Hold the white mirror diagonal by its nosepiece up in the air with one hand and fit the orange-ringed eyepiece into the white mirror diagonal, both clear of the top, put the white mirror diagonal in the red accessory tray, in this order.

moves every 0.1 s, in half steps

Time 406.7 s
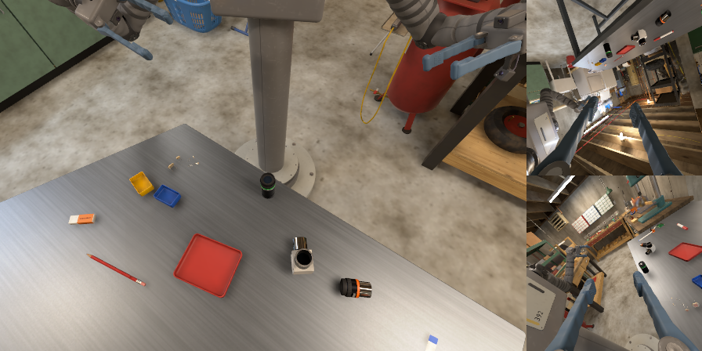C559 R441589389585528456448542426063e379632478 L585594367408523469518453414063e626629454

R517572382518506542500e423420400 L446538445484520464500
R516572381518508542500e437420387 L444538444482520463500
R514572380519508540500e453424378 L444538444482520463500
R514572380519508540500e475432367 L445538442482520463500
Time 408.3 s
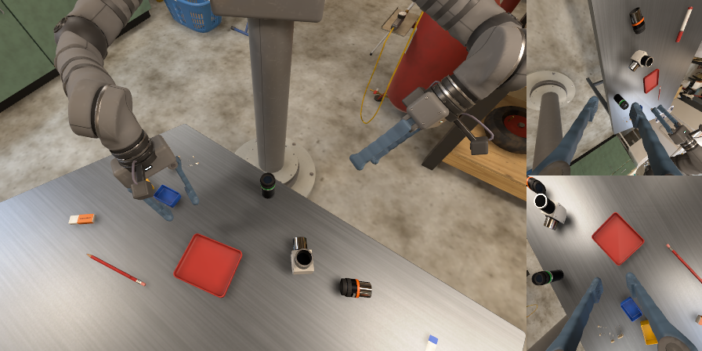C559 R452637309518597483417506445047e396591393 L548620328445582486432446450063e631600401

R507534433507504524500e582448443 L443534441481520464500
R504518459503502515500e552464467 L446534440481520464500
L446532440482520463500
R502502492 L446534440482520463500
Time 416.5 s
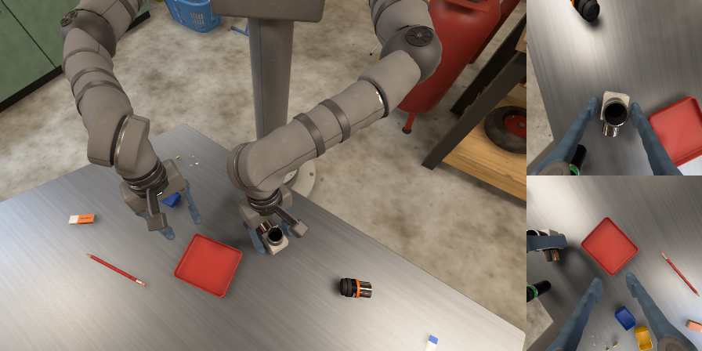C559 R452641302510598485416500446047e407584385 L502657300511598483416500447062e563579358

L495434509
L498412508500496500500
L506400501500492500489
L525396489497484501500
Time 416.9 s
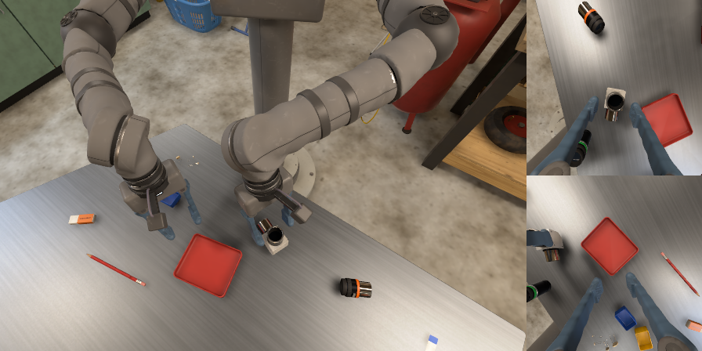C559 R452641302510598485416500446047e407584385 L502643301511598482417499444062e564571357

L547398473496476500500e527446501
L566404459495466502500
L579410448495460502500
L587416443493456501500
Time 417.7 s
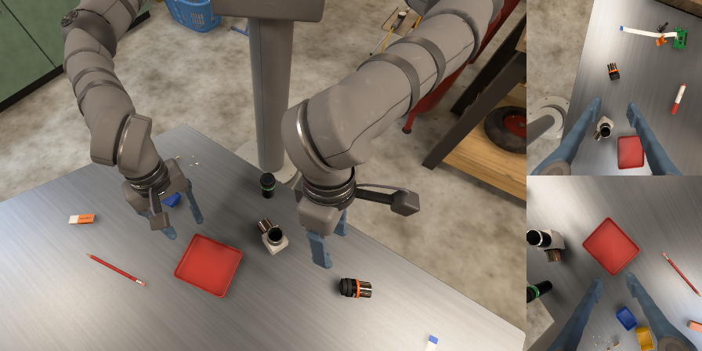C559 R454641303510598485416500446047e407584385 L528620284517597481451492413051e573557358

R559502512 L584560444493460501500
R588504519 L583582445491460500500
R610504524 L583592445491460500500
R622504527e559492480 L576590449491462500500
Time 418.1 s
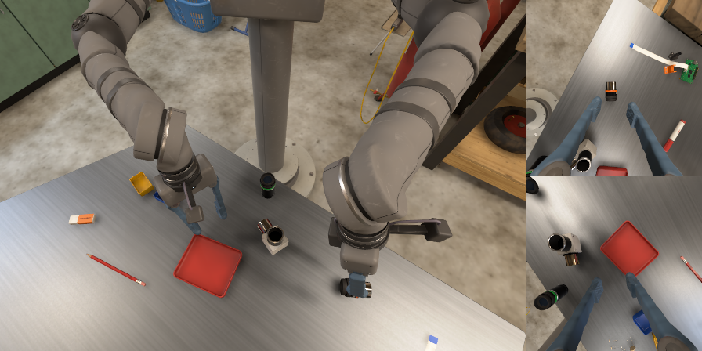C559 R469641306510598485416500446047e413584383 L542633274521596482473488405051e572565357

R626504529e566492480 L569582454493466501500
R621502526500502500500e570494481 L554564464493474501500
R609502526e568500485 L537546475493482501500
R585502520e556502490 L520526484496490500500
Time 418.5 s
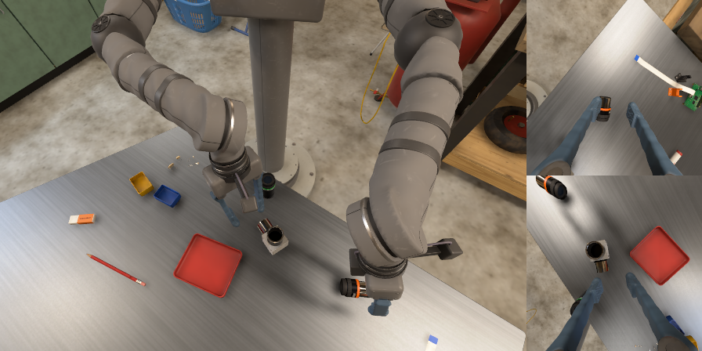C559 R489642310509598485415500447047e424584380 L551643268523596483488485402051e567572357

R558502514
R533502507
hold
hold
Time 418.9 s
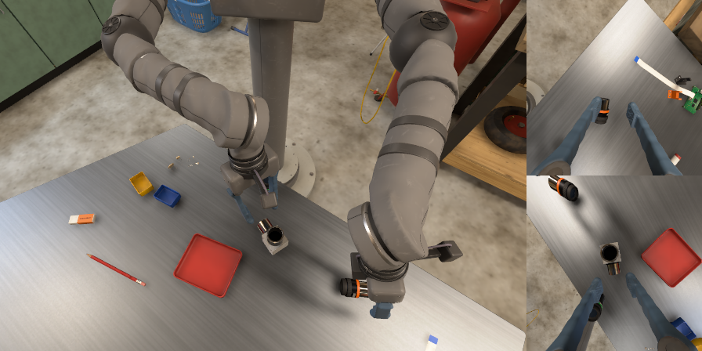C559 R495642311509598485415500447047e429584379 L552644268524595482488485402051e565573357

hold
hold
R500510500
R501522498
R503542495502498501500e511510501
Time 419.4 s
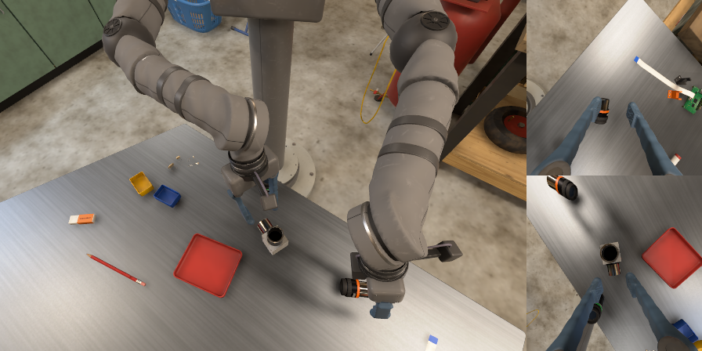C559 R495644311509598485415500447047e429585379 L552644268524595482488485402051e565573357

R507560492e517516502
R508572490
R509576489
R508568490498500499500
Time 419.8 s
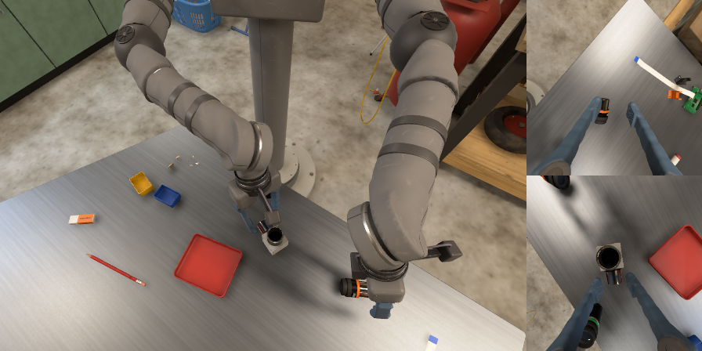C559 R496656309509599486416500446047e433588380 L552644268524595482488485402051e565573357

R507554492
R505538496
R502524497
hold
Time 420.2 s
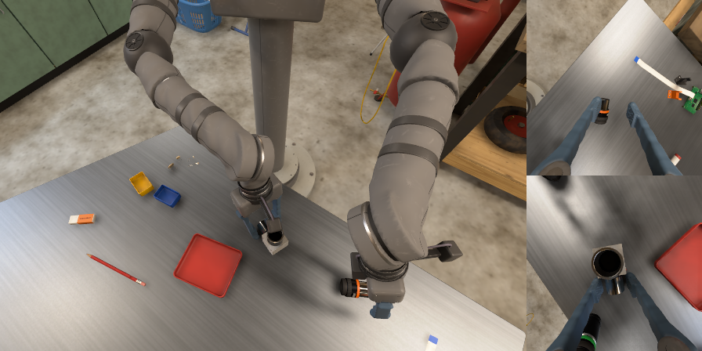C559 R497662309509599486416500446047e436592381 L552644268524595482488485402051e565573357

hold
hold
R500502500500500500490
R500502500500500500490
R500502500500500500490
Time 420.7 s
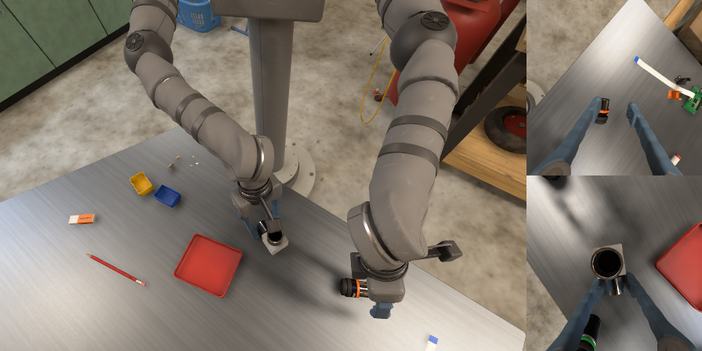C559 R497663309509599486416500446038e436592381 L552644268524595482488485402051e565573357

R500502500500500500490
R500500500500500500463
hold
hold
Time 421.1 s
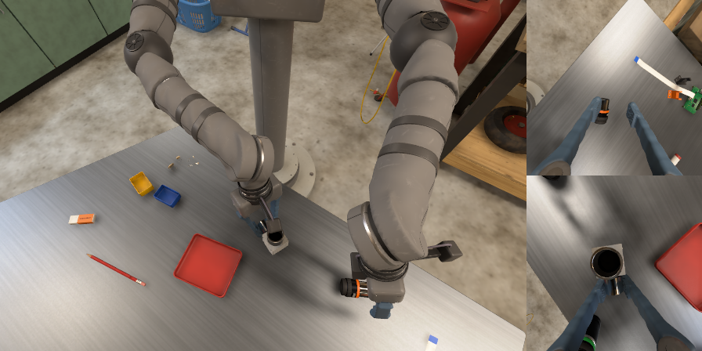C559 R497663309509599486416500446024e436592381 L552644268524595482488485402051e565573357

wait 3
R500494500
R500484500
R500464500
R500446500
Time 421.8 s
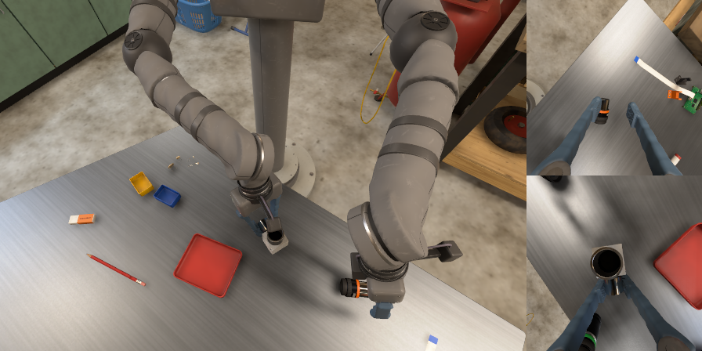C559 R497660309509599486416500446024e435591380 L552644268524595482488485402051e565573357

R501430503498498499500 L498500503
R502418505497496498500 L493500505
R503416511491492495500 L479500513
R506420515484488491500 L462500523
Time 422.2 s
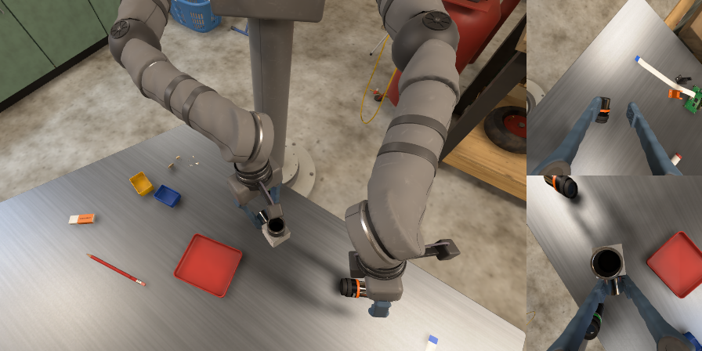C559 R497648309510598483417499444024e431585379 L550644269524595482488485402051e566573357

R509428521477484487500 L446500532
R511434525474480485500e424512517 L438500539
R512438527471478482500 L444500535
R514440528469476483500 L459500525e506506501
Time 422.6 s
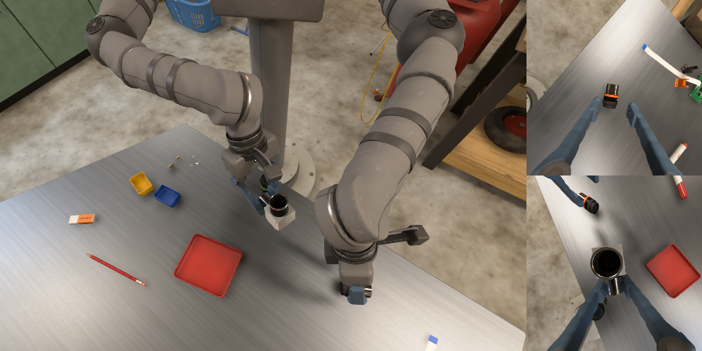C559 R499636313520593471423497436024e419585382 L541644274524595482488484402051e568573357

R514448528469476483500 L476502514
R516460529469476483500 L489502508
R516474529469476483500 L496502503500500500500
R516488529469476483500
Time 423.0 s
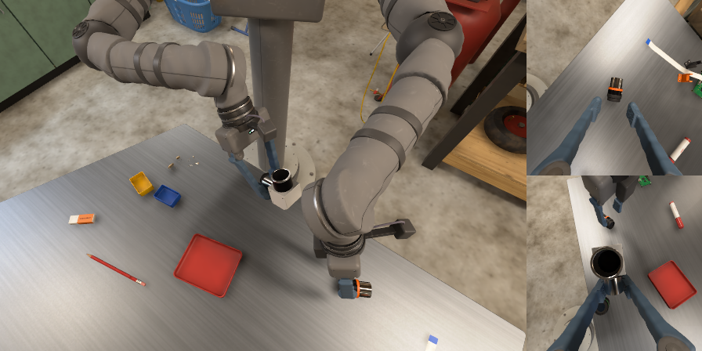C559 R501629318532585459431491428024e408590387 L538644276524595482488484402051e568574357

R516496529469476483500
R516502529469476483500
R513504530470476484500
R512502527472478485500
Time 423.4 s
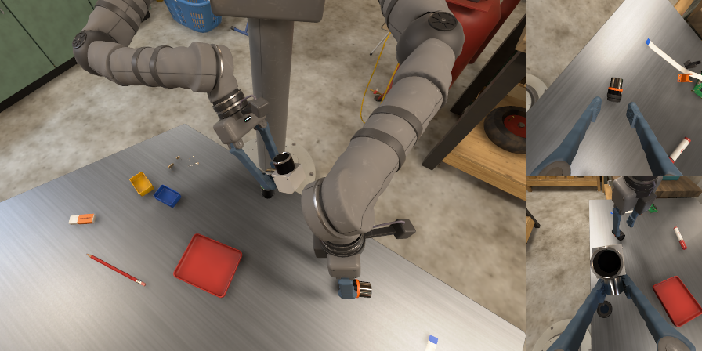C559 R504628323548571449442483421024e400600394 L538645276524595482488484402051e568574357

R509502521479484488500
R508502514484488491500
hold
R503500504
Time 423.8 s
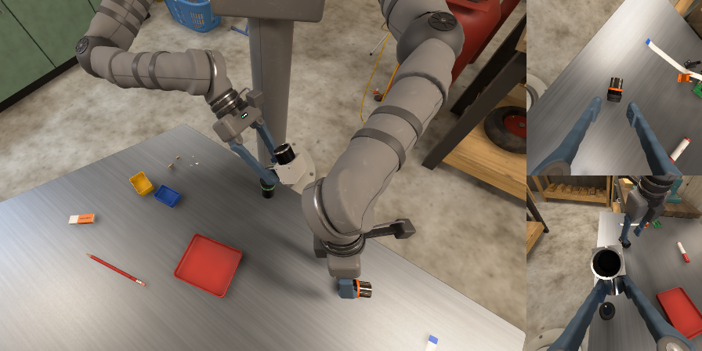C559 R505629326556563446447477418024e396606399 L538645276524595482488484402051e568574357

hold
R499500502
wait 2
L501508498
L505518496
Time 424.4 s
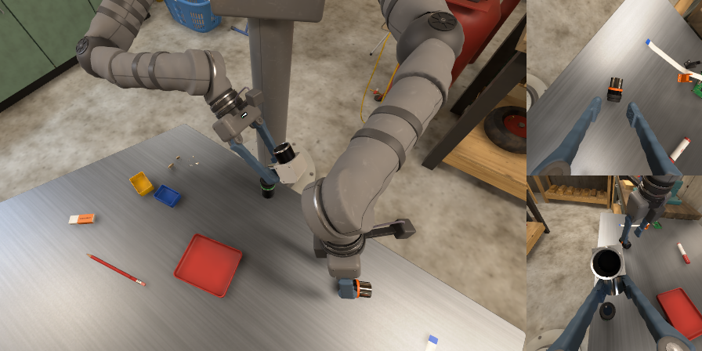C559 R505629326557562446448477418024e396606400 L538645276524595482488484402051e568574357

L508534493
L512548491
L513556489
L515560490
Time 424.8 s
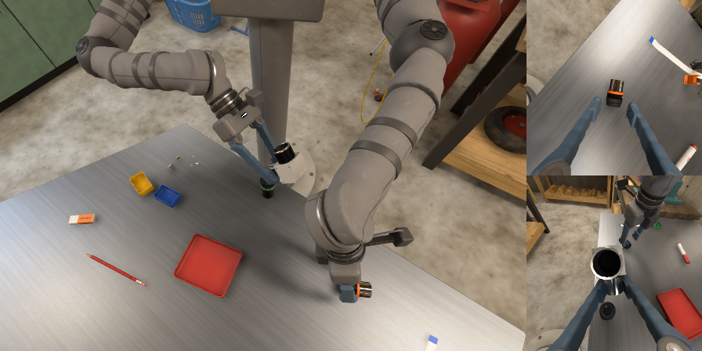C559 R505629326556562446447477418024e396606400 L540652275524595482488484402051e566578358

L513552489
L511544492
L507530492
L504520497
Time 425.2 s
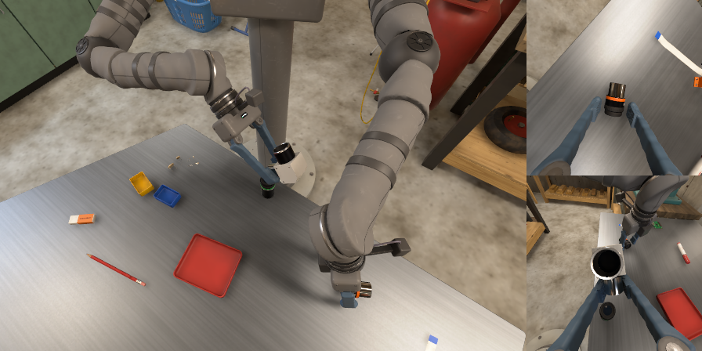C559 R505629326556563446447477418024e396606400 L542660273524595482488485402051e563582358

hold
hold
hold
L501500498500500500460
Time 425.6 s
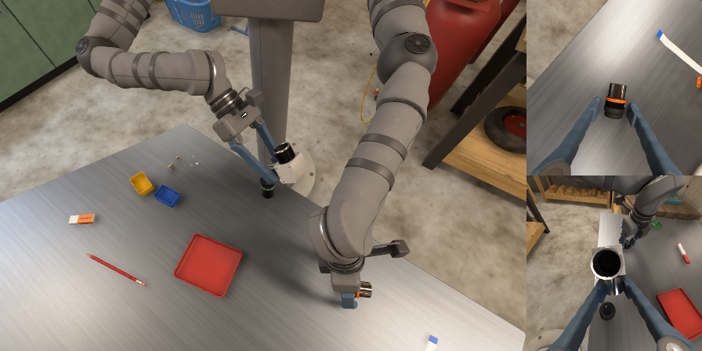C559 R505629326557562446448477418024e396606400 L542661273524595482488484402051e563583358

L501500498500500500460
L500500500500500500460
hold
L500500500500500500460
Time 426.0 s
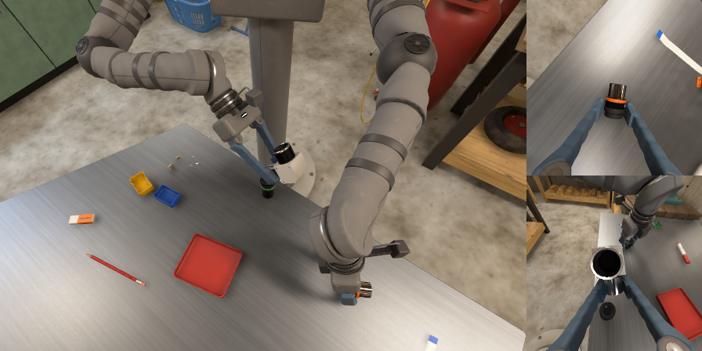C559 R505629326556562446448477418024e396606400 L542661273524595482488484402036e563583358

L500500500500500500490
L500500500500500500490
L500500500500500500490
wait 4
L500492500
L500482500
L500464500
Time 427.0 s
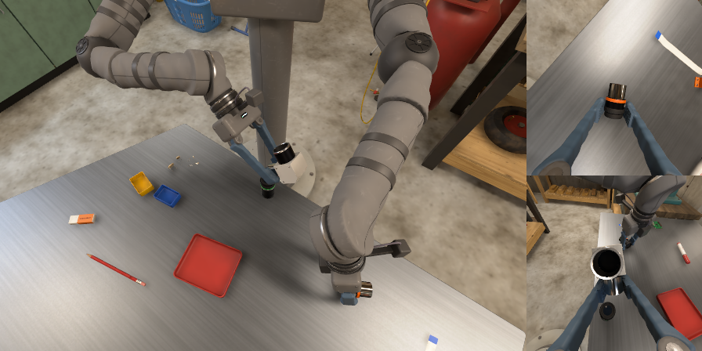C559 R505629326557562446448477418024e396606400 L542659273524595482488484402036e563582358

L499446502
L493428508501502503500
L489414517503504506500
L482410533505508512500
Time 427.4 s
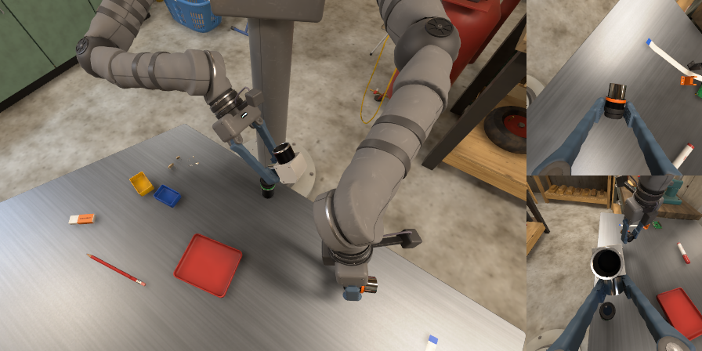C559 R505629326557562446448477418024e396606400 L541647274522596481487484402036e568576358

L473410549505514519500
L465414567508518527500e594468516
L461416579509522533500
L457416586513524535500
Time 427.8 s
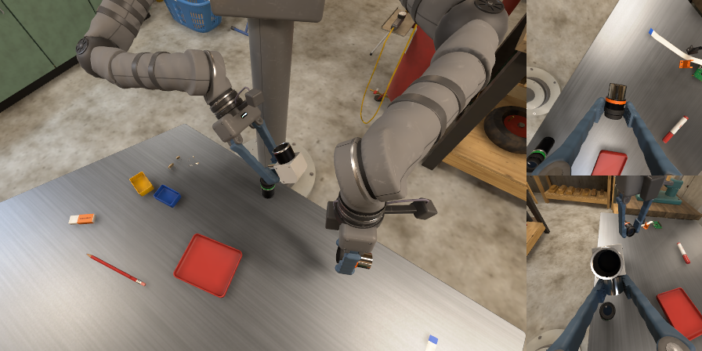C559 R505629326557562446448477418024e396606400 L535633286505598483479485403036e583569360

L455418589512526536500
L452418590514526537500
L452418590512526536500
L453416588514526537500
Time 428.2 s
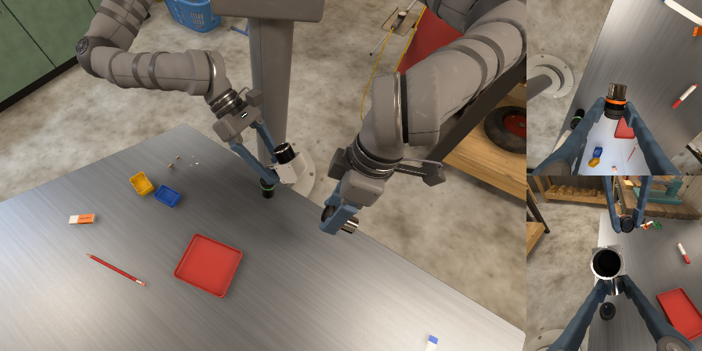C559 R505629326557562446448477418024e396606400 L527619301483598491468485406036e596567364

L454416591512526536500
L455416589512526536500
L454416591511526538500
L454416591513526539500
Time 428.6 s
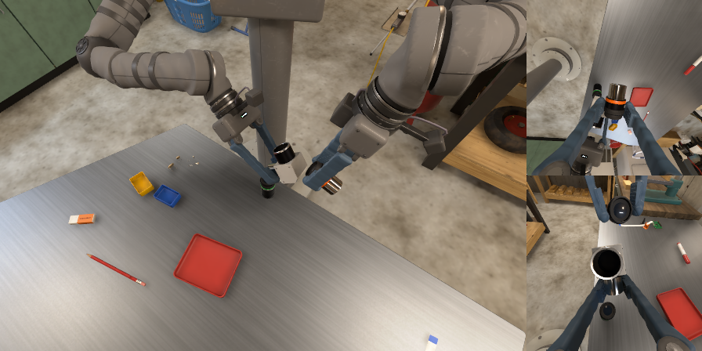C559 R505629326557562446448477418024e396606400 L520605316462593500458483411036e604567368

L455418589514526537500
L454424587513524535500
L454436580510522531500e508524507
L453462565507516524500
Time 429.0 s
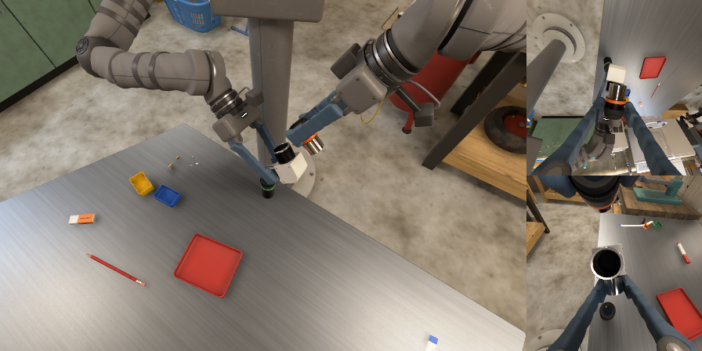C559 R505629326557562446448477418024e396606400 L512592330446583512449479416036e608569370

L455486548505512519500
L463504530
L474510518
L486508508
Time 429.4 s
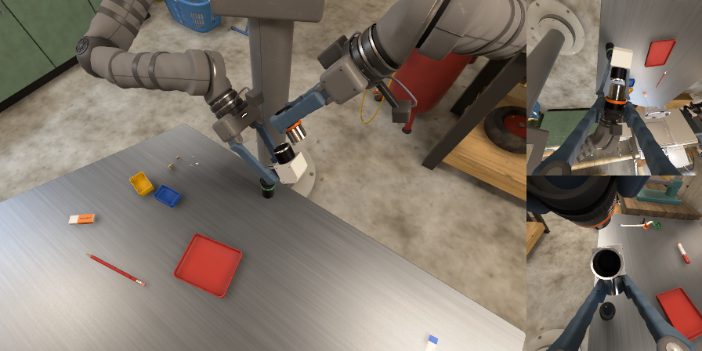C559 R505629326556562446447477418024e396606400 L506593336442580516448478418036e607573370

hold
hold
hold
L495504502502502501500
L489508503
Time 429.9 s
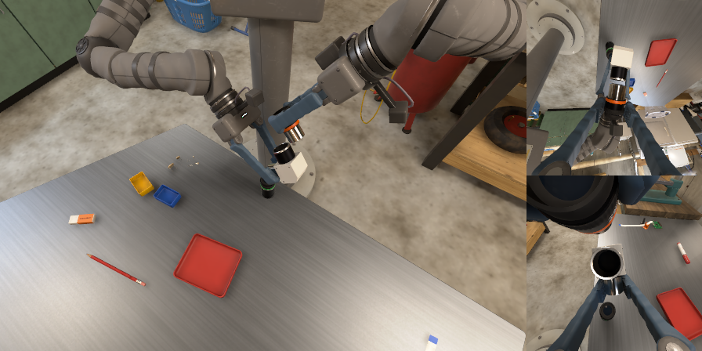C559 R505629326556562446448477418024e396606400 L506593336441579516448478418036e607574370

L480516507504502505500
L474522511505502507500
L470526513504502509500
L469528510504502509500
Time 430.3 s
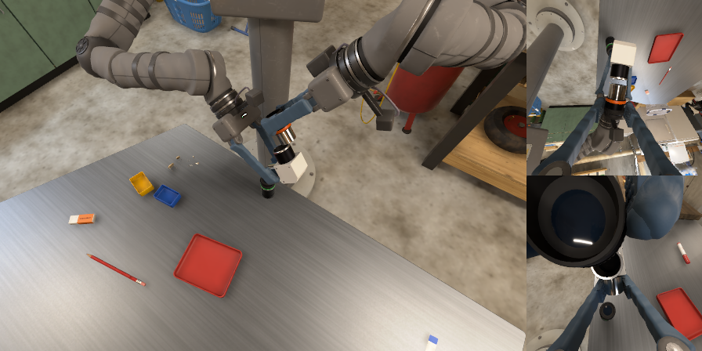C559 R505629326556562446448477418024e396606400 L502596337439577519447478418036e605577369

L476526507505502507500
L485522503503500506500
L494514499
L498508499
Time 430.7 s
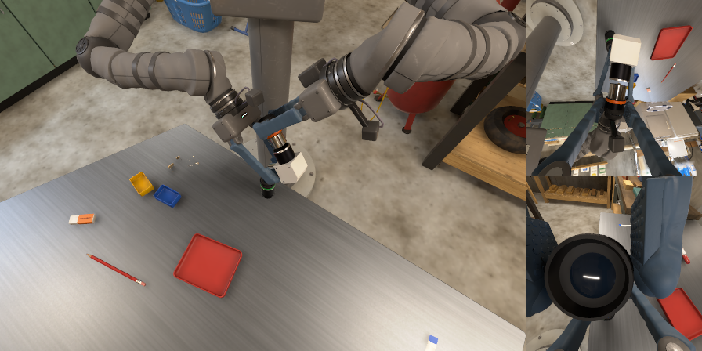C559 R505629326557562446448477418024e396606400 L499600338436574521448478418036e604581370

L501504498
hold
hold
hold
L503498499
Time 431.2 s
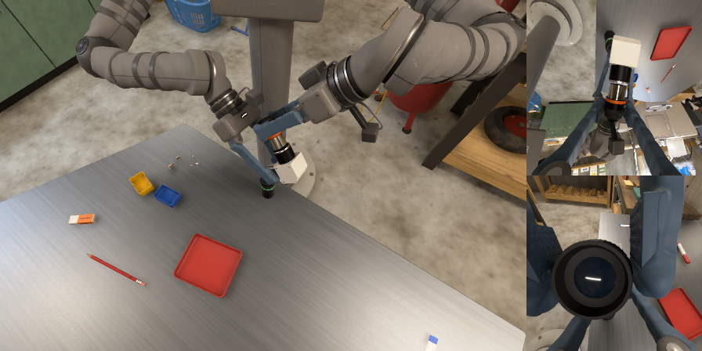C559 R505629326556562446448477418024e396606400 L499601338436574520448477418036e604582370

L505498498498502499500
L505500498501504498500
L504502497503508495500
L504504497508512490500
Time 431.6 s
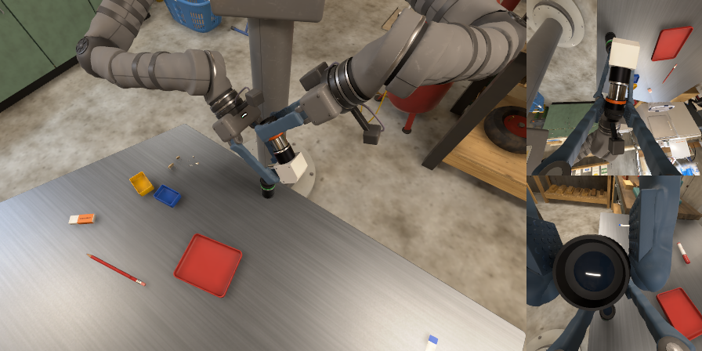C559 R505629326556563446447477418024e396606400 L499601337438575523445479419036e604581369

L504506497509516487500
L504508497511518488500
L505510496511518488500
L506510494508514490500
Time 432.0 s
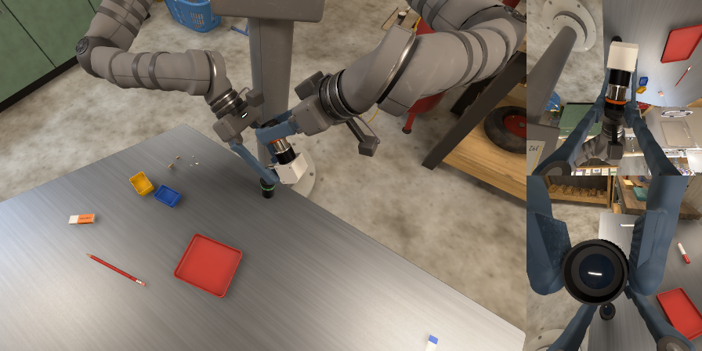C559 R505629326556563446447477418024e396606399 L500603337446577534436488424036e598577366

L506508494506510494500
hold
hold
hold
hold
